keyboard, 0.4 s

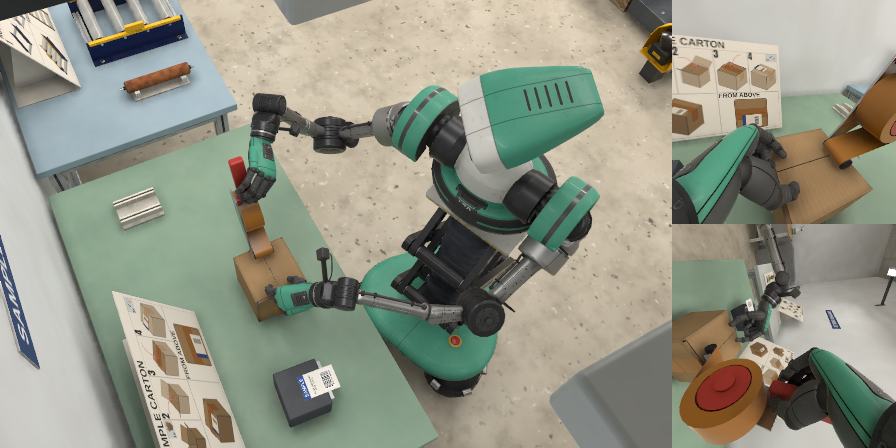R -157 1271 839, -58 67 -46, 49 -16 -86, 16, tips 19 30 124, 22 62 126, 4 61 125, -12 60 120, -27 61 108. L -72 1439 687, -29 73 62, 91 1 42, 23, tips 16 -21 125, 15 -74 126, 6 -43 74, -9 -41 66, -21 -39 60. Base. Camera 1577, 4 86 51, 100 -5 0

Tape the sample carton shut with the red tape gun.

R> d5 r1 s9 i3 j1 x15 thumb -2 0 0 ring -1 0 1 L> x2
